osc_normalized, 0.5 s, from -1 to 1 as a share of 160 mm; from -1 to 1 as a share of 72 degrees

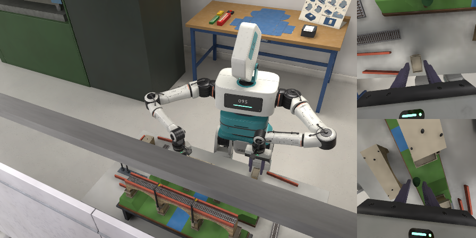R 427 -279 82, 2 0 -100, 76 -65 1, 40. L 309 121 58, 0 0 -100, -8 -100 0, 49. Base. Camera 1511 195 1444, -70 -30 -64, -33 94 -8

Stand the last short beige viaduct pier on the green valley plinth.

[0.035, 0.112, 0.500, -0.003, 0.007, 0.000, 0.37, 0.002, 0.001, -0.063, 0.000, 0.000, 0.000, 0.24, 0.000, 0.000, 0.000]
